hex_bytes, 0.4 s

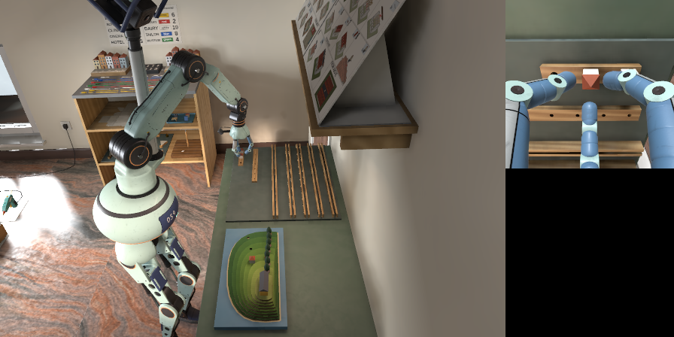R -113 1016 1601, 0 100 0, 53 0 85, 33, tips 0 -25 147, 21 12 146, -22 12 146. Base. Camera 1909, -3 57 82, 100 6 0

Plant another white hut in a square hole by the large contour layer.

7F68058C07E77F3800C4D800800800800800800800800800800800800
